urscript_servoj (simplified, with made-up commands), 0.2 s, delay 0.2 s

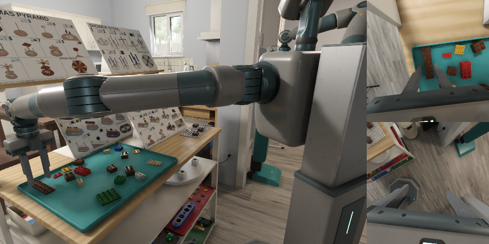R joints -16 130 21 118 125 -73 36, 460 -387 306, 0 0 -100, 0 -100 0, 128. L joints 89 89 -102 58 97 -79 3, 380 869 50, 0 0 -100, 57 -82 0, 44. Torso joints 684. Base. Camera -431 671 458, 87 -40 -30, -42 -91 -1
right: servoj([-0.2744, 2.2713, 0.3579, 2.0652, 2.1817, -1.2747, 0.6265])
right: rq_move(0)
left: servoj([1.5567, 1.5475, -1.7862, 1.0067, 1.6973, -1.3725, 0.0553])
left: rq_move(168)
set_torso([0.684])
set_base([0.000, 0.000, 0.0000])

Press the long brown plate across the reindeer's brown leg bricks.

left: servoj([1.4942, 1.5258, -1.8181, 0.9863, 1.7539, -1.2969, 0.0354])
set_base([0.000, 0.000, -0.0004])
